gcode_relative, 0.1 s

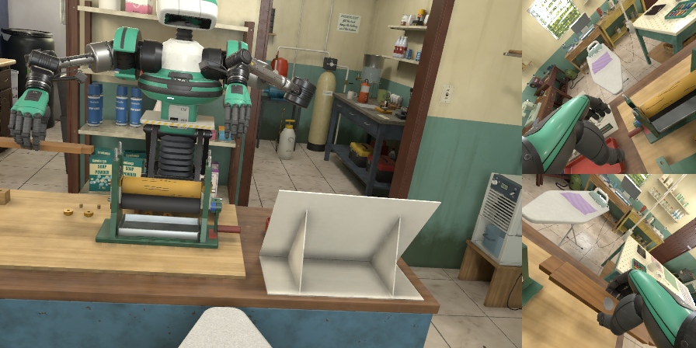R 603 -327 274, 1 -1 -100, 100 1 1, 34, tips 16 22 124, 21 71 125, 4 71 125, -13 71 122, -28 67 109. L 511 170 333, 0 0 -100, -100 0 0, 73, tips 15 -4 125, 21 -91 126, 4 -93 125, -12 -93 122, -27 -96 106. Base. Camera 1789 88 630, -94 14 -31, 11 99 12

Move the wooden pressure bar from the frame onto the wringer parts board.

T1 G91 G1 X1.0 Y-3.2 Z-22.2 A0.0 B0.0 C0.0 S19.1
T1 M100 (thumb) -1.0 0.5 -0.5
T2 G91 G1 X6.8 Y-18.7 Z-0.9 A0.0 B0.0 C0.0 S66.3
T2 M100 (index) 0.2 -1.0 0.2
T2 M100 (middle) 0.0 -1.8 0.0
T2 M100 (ring) 0.0 -1.3 0.0
T2 M100 (little) 0.1 2.2 1.3
